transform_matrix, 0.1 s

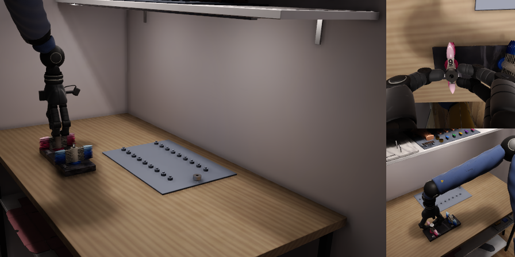R 631 -474 76, 0 0 -100, -68 -73 0, 24, tips 0 -24 158, 15 23 160, -15 22 160. Base. Camera -592 -1293 534, 92 26 -29, 28 -96 3
matrix: 0.732 -0.682 0.004 0.631 -0.682 -0.732 0.000 -0.474 0.003 -0.003 -1.000 0.076; gripper: 0.024; thumb: 0.000 -0.024 0.158; index: 0.015 0.023 0.160; middle: -0.015 0.022 0.160
base: 0.000 0.000 0.000

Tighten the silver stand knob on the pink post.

matrix: 0.955 -0.296 0.003 0.630 -0.296 -0.955 -0.004 -0.473 0.004 0.003 -1.000 0.077; gripper: 0.023
